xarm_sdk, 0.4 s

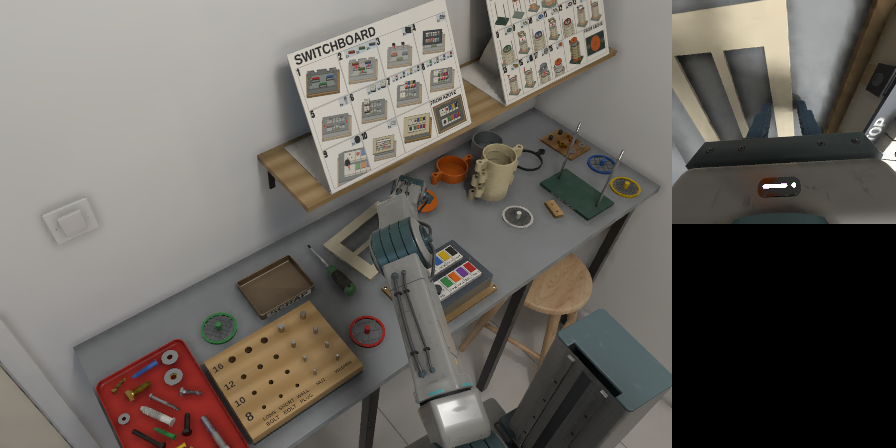R -236 -619 21, 3 -7 -100, -31 95 -7, 37. Base. Camera 376 156 1182, -33 -59 -74, -88 48 0
arm.set_servo_cartesian([-235.8, -619.1, 20.5, -175.8, 0.3, -162.1])
arm.set_gripper_position(289)
base.move(0.0, 0.0, 0.0)

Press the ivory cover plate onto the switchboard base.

arm.set_servo_cartesian([-235.8, -619.8, 17.1, -179.6, 0.4, -162.2])
